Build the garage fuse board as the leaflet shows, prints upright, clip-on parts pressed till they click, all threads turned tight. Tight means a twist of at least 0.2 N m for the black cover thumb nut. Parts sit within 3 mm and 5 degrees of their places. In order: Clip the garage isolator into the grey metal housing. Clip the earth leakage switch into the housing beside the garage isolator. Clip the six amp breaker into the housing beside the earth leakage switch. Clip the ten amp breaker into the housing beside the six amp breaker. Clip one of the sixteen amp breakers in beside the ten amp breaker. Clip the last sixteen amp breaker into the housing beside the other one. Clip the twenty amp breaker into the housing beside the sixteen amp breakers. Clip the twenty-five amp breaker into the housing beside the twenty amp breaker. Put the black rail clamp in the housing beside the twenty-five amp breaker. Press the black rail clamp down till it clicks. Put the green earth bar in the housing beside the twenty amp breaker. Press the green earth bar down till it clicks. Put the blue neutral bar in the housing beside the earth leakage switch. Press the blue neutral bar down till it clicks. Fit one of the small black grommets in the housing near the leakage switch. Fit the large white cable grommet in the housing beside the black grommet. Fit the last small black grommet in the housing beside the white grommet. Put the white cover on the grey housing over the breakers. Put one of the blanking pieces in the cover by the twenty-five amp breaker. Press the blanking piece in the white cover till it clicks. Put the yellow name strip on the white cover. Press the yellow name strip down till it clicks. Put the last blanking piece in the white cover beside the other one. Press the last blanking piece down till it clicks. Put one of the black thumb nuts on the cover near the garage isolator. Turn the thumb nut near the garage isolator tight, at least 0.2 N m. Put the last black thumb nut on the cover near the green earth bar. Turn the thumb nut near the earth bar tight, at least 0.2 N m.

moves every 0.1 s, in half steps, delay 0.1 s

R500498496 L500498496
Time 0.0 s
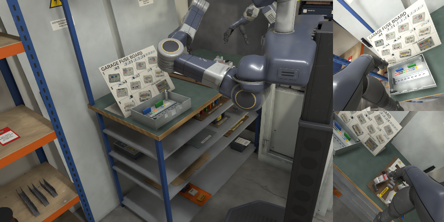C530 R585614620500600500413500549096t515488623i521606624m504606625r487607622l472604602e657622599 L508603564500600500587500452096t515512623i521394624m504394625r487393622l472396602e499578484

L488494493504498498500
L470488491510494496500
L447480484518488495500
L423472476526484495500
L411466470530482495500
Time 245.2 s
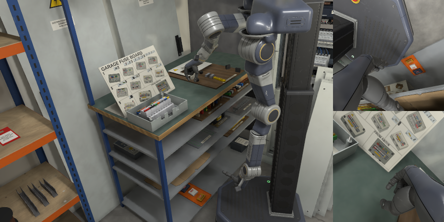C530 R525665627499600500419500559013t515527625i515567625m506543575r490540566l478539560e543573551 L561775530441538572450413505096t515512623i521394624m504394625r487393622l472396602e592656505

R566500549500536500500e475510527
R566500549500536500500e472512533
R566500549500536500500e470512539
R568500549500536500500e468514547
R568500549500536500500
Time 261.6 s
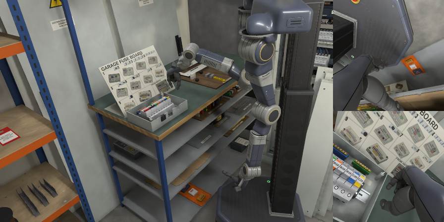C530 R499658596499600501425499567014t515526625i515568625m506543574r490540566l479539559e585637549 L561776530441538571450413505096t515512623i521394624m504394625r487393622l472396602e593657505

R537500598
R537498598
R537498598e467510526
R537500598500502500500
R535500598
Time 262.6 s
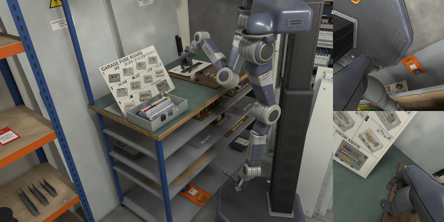C530 R519659653500600500427500568014t515526625i515568625m506543574r490540566l479539559e562643573 L561775530441538571450413505096t515512623i521394624m504394625r487393622l472396602e593657505

R536500596e449490572
R536506594e457492574
R530524577e479498557
R523540555500502500500
R515538529
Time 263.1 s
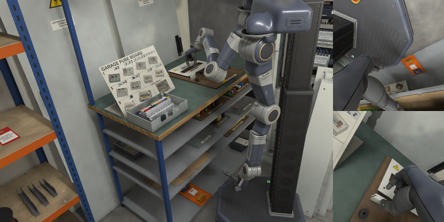C530 R527662674500600500427500568014t515526625i515568625m506543574r490540566l479539559e553641588 L561775531441538572451413505096t515512623i521394624m504394625r487393622l472396602e593656505

R508528508
R502512500
R500502498
hold
hold
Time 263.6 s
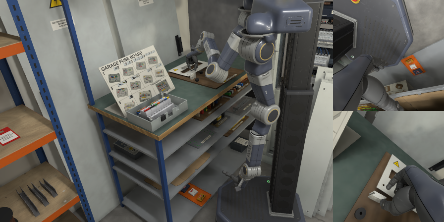C530 R528668677500600500427500569014t515526625i515568625m506543574r490540566l479539559e555643590 L561775531441538571451413505096t515512623i521394624m504394625r487393622l472396602e592656505

hold
hold
hold
R502500496
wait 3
R502516500500498500500
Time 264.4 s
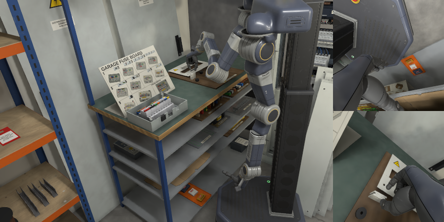C530 R528668676500600500427500569014t515526625i515568625m506543574r490540566l479539559e555643590 L561775531441538571450413505096t515512623i521394624m504394625r487393622l472396602e592656505

R502534500500494502500
R502540498502494502500
R500536498502494500500
R500520498
hold
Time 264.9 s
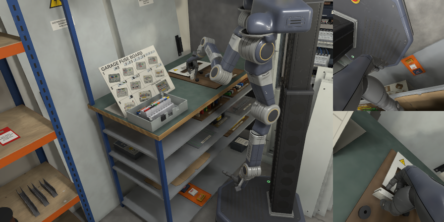C530 R528677677500600500424500565014t515526625i515568625m506543574r490540566l479539559e560646589 L561775531441538571451413505096t515512623i521394624m504394625r487393622l472396602e592656505

hold
hold
Rt500505500i500496500
hold
Rt500505500i500496500
Rt500505500i500495500
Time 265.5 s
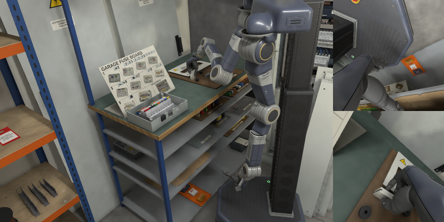C530 R528677677500600500424500565007t515531625i515564625m506543574r490540566l479539559e560647589 L561775531441538571451413505096t515512623i521394624m504394625r487393622l472396602e592656505

Rt500505500
Rt500505500i501495500
Rt500505500i501495500
Rt500503499i500497499
Rt501507497i501493497m500500498r500501498l500500498
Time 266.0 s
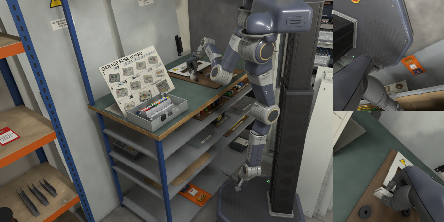C530 R528677677500600501424500565001t515535625i516560626m506543574r490540566l479539559e560647589 L561775530441538571451413505096t515512623i521394624m504394625r487393622l472396602e592656505

Rm500500497r500500497
Rt500509497i501492498r500500497l501500497
R502494498m500500497r500500497
R502482498t501508498m500500497r500500497l501501498
R502464500m500500497r500500497l500500498e476486507
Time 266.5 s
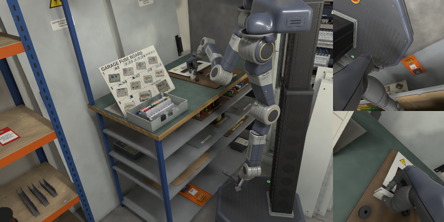C530 R528676676500600500424500565001t515536624i516559626m506544570r490540562l479540556e560647589 L561775531441538571451413505096t515512623i521394624m504394625r487393622l472396602e592656505

R502442498
R500422494m500500497r500501498l500501498
R495420476
R486434447
R478456423m500501498r500501499l500501499e506494448
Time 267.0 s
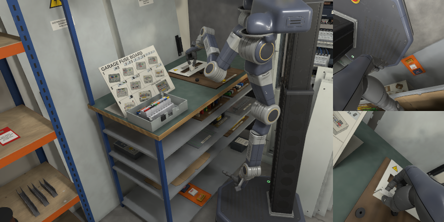C530 R526657671500600501424499565001t515536624i516559626m506544566r490541559l479541553e553642589 L561775531441538571450413505096t515512623i521394624m504394625r487393622l472396602e592656505

R472480409498502500500e527502429
R470496403e547510426
R472500403e557512431
R472500403500500500500e559508437
R470500403e559504443
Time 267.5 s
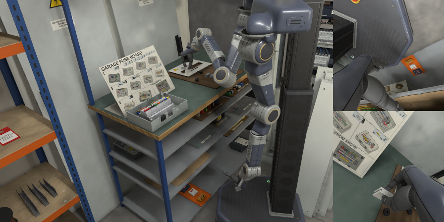C530 R519655647500600500425500566001t515536624i516559626m506545565r490542558l478542552e562643573 L561776530441538571450413505096t515512623i521394624m504394625r487393622l472396602e592656505

R470498403500502500500e556500449
R471498401e552496454
R471500401e548492460
R470500403
R472498403
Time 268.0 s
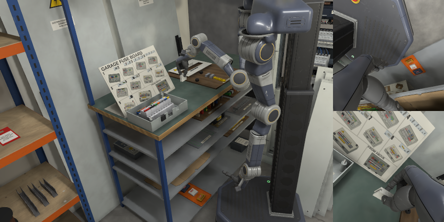C530 R509655617500600501426499567001t515536624i516559626m506545565r490542558l478542552e580643557 L561775530441538572450413505096t515512623i521394624m504394625r487393622l472396602e592656505

R472498403498502500500
R470500403
R470500403
R470498403e513478471
R472498403500502500500e507474470
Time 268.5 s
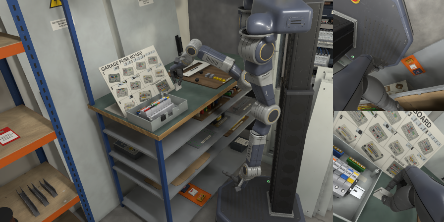C530 R501655593500600500426500568001t515536624i516559626m506545565r490542558l478542552e586640552 L561776530441538571450413505096t515512623i521394624m504394625r487393622l472396602e592656505

R472500403e501476474
R472500405e497476476
R472498407
R474498411
R477500427
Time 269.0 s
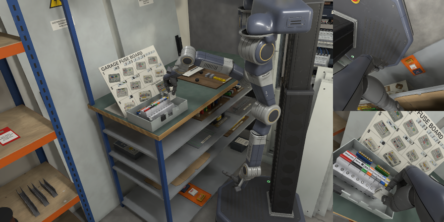C530 R493655566500600501427499568001t515536624i516559626m506545565r490542558l478542552e586633545 L561776530441538571450413505096t515512623i521394624m504394625r487393622l472396602e593657505

R484500447498502500500
R493498468
R499498488
hold
hold
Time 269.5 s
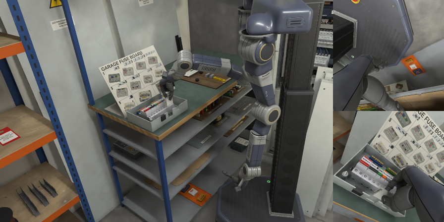C530 R489655555500600500428500569001t515536624i516559626m506545565r490542558l478542552e583629542 L561776530441538571450413505096t515512623i521394624m504394625r487393622l472396602e593657505

hold
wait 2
R504500502
R504500504
hold
hold
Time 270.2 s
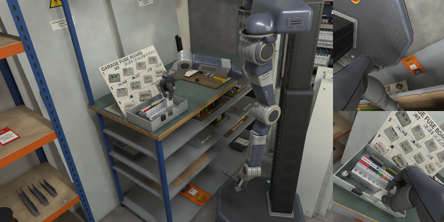C530 R489655556500600500428500569001t515536624i516559626m506545565r490542558l478542552e583629542 L561776530441538571450413505096t515512623i521394624m504394625r487393622l472396602e593657505

hold
R504518500504502504500
R504536500506502508500e519520513
R504538500
R504530500502500502500
R502524500
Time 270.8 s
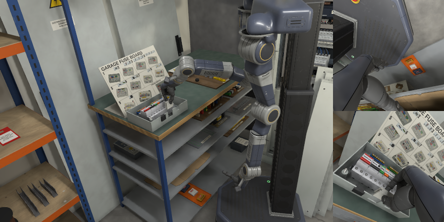C530 R489661556497600503428496570001t515536624i516559626m506545565r490542558l478542552e586632544 L561775530441538572451413505096t515512623i521394624m504394625r487393622l472396602e592656505

R502520502
R502520502
R502524500
R502526500
R502526502
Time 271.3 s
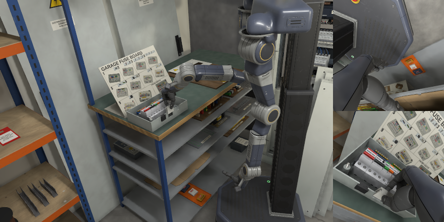C530 R489669555497600503428495569001t515536624i516559626m506545565r490542558l478542552e587636547 L561776530441538571450413505096t515512623i521394624m504394625r487393622l472396602e592656505

R504526502
R504524502
R502514502
R502504502
hold
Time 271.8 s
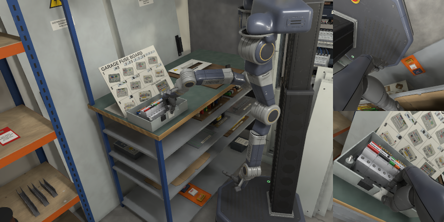C530 R489674555496600503428495569001t515536624i516559626m506545565r490542558l478542552e588637549 L561775530441538571450413505096t515512623i521394624m504394625r487393622l472396602e592656505

hold
R502500502t501504499i501496499
Rt501500500i500500501
R502498502t500498500i500502500
R502494502t500497500i500503500
R502474500t500496500i500504499
R502448500t500493500i499507500m500500502r500500502l500499501e495480480
R502424500i499505500m500499505r500499504l500498503e491470472
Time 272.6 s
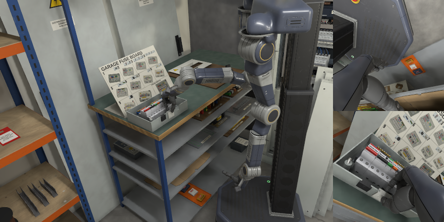C530 R489670556497600503428495570008t515531625i516563626m506545565r490542558l478542552e587637548 L561776530441538571450413505096t515512623i521394624m504394625r487393622l472396602e592656505

R504408500m500500504l500499502e485464471
R502402502m500499506r500500504l501498503e481460471
R502402502m500499505l501498503
R502402502r500500502
R502400502m500500502r500500502l500500502
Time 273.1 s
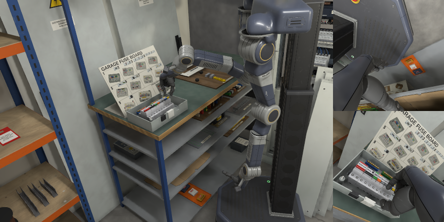C530 R489642555496600503428495569014t515526625i515568626m506543573r490541564l479538557e582625539 L561776530441538571450413505096t515512623i521394624m504394625r487393622l472396602e593656505

R502400502e477444473
R504402502r500499501
R506402506r500499501l500500501
R511406515500502500500
R530428541500504498500
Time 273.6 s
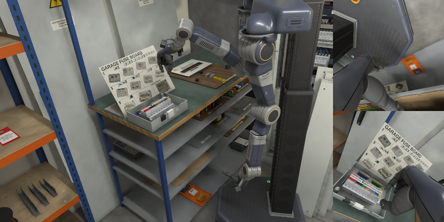C530 R490617556496600503428495570014t515526625i515568626m506543574r490540566l479539559e577612534 L561776530441537572450413505096t515512623i521394624m504394625r487393622l472396602e592656505

R547454568500504498500e500484494
R558478585500506498500e510500496
R564492591502506498500e510512500
R564500593502506498500e504514504
R562500591502508498500e500510504
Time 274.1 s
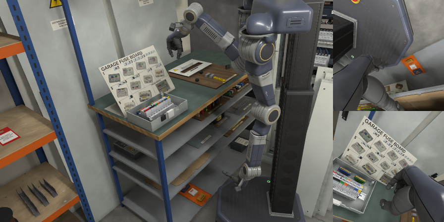C530 R504609577498600504432496573014t515526625i515568626m506543574r490540566l478538559e576609533 L561776530441538571450413505096t515512623i521394624m504394625r487393622l472396602e593656505

R562500591502508498500
R562500591500506498500
R562500593500506498500
R562498593502506498500e470484505
R564498591502508496500e462474506
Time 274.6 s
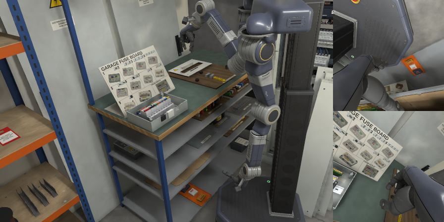C530 R521609602500600504437497577014t515526625i515568626m506543574r490540566l478538559e573610535 L561776530441538571450413505096t515512623i521394624m504394625r487393622l472396602e592656505

R564500589502508496500e449470516
R562500591502506498500e437464523
R562500591502506498500e428452531
R562500591502506498500e420440542
R562498591502506498500e411434560
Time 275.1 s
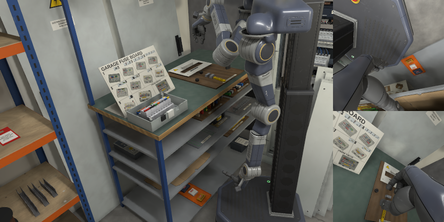C530 R540609630502600504442498581014t515526625i515568626m506543574r490540566l478538559e552596542 L561776530441538571451413505096t515512623i521394624m504394625r487393622l472396602e592656505

R564498591502508496500e410428578
R564500591502508496500e416424594
R562500591502506498500e425420611
R562500591502506498500
R564498591502506498500
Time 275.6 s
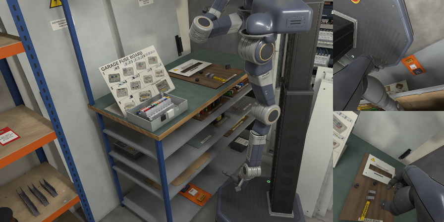C530 R555609652505600505447498585014t515526625i515568626m506543574r490540566l478538559e533578563 L561775530441538572451413505096t515512623i521394624m504394625r487393622l472396602e592656505

R564498591500506498500
R564498591500506498500
R564500591502508498500e502458630
R564500589502508498500e512472625
R564498589502508498500e516506629
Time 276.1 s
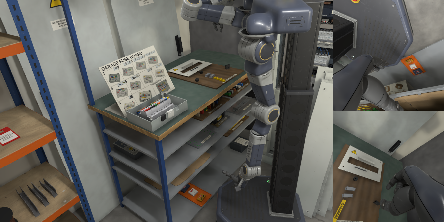C530 R572609678507600504452500588014t515526625i515568626m506543574r490540566l478538559e527562602 L561775531441538571451413505096t515512623i521394624m504394625r487393622l472396602e593657505

R564498589502506498500e522516623
R562504587502506496500e533508606
R555524575502506498500e532508584
R543548558502506498500e529520565
R526568533e514534541
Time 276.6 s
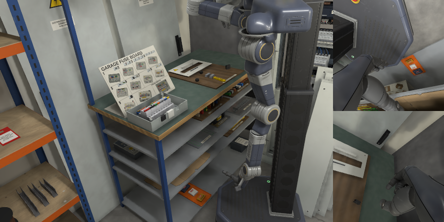C530 R589615703509599504458500591014t515526625i515568626m506543574r490540566l478538559e536565637 L561775531441538571451413505096t515512623i521394624m504394625r487393622l472396602e592656505

R510582510e503542520
R502588498e498544510
R502588496e500544510
R502586496
R502586496
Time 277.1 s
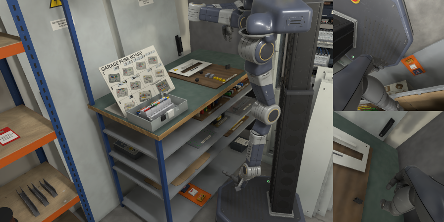C530 R590639704510599504458500591014t515526625i515568626m506543574r490540566l478538559e536577641 L561775531441538571450413505096t515512623i521394624m504394625r487393622l472396602e593657505

R502588498e502550508
R502586498e504546506
R500586496e508550506
R500582496e508550504
R502566498
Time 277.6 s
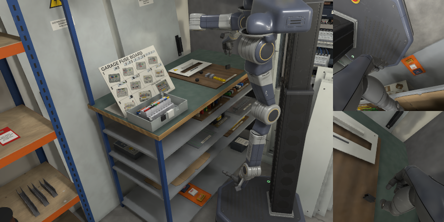C530 R591664704510599504458500591014t515526625i515568626m506543574r490540566l478538559e538591643 L561775531441538571450413505096t515512623i521394624m504394625r487393622l472396602e593657505

R502548498
R502524496
R500506496
hold
hold
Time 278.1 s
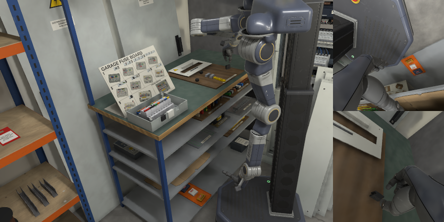C530 R591671704510599505458500591014t515526625i515568626m506543574r490540566l478538559e538596643 L561775531441538571450413505096t515512623i521394624m504394625r487393622l472396602e593657505

hold
hold
hold
R500496496
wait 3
R504518498
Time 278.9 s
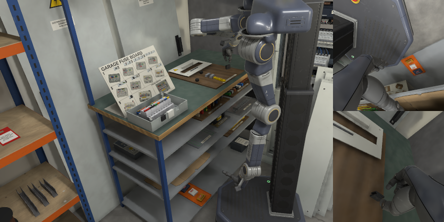C530 R590670704510599505458500591014t515526625i515568626m506543574r490540566l478538559e538596642 L561775531441538571451413505096t515512623i521394624m504394625r487393622l472396602e593657505

R504536498e510518506
R504540498
R502536498500500502500
R502520498
hold
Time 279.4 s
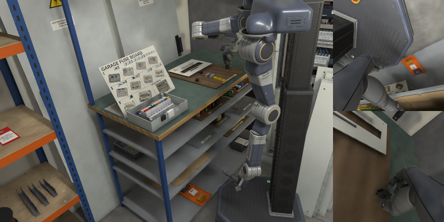C530 R591679704509600504458500591014t515526625i515568626m506543574r490540566l478538559e540600643 L561776531441538571450413505096t515512623i521394624m504394625r487393622l472396602e592656505

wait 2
R502498498
Rt500506500i501493500
hold
Ri500493500
Rt499505500i500493500
Rt499505500i500493500
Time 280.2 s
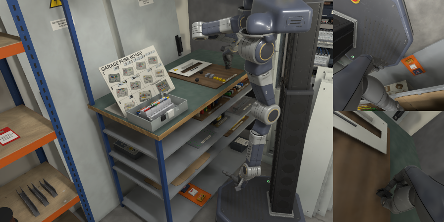C530 R591680704509599504458500591005t515532625i516561626m506543574r490540566l478538559e540601643 L561775531441538571450413505096t515512623i521394624m504394625r487393622l472396602e592656505

Rt500503500i501494500
Rt501504498i501494497
Rt501508497i502491496m500500497r500500497l501501498
R502498498
R502494498t501511497i501491497m500500497r500500497l501501497
